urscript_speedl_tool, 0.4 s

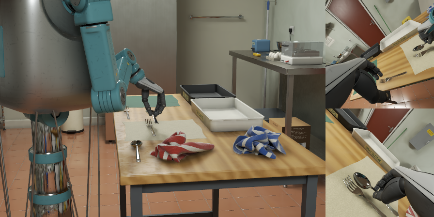R -39 371 1665, 0 100 0, 98 0 17, 2, tips 15 38 124, 21 55 125, 4 55 125. L -250 237 1860, -1 100 0, -87 -1 -49, 45, tips 15 -17 124, 21 -77 125, 4 -77 125. Base. Camera 437, 0 21 98, 100 1 0

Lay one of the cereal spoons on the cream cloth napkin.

speedl(in_tool([0.006, -0.013, 0.014, 0.00, 0.00, 0.05]), a=5) # right
rq_move(255) # right
set_thumb([0.000, 0.000, 0.000]) # right
set_index([0.000, 0.000, 0.000]) # right
set_middle([0.000, 0.000, 0.000]) # right
speedl(in_tool([0.000, 0.000, 0.000, 0.00, 0.00, 0.00]), a=5) # left
rq_move(134) # left
set_thumb([0.000, 0.000, 0.000]) # left
set_index([0.000, 0.000, 0.000]) # left
set_middle([0.000, 0.000, 0.000]) # left
set_base([0.000, 0.000, 0.000])
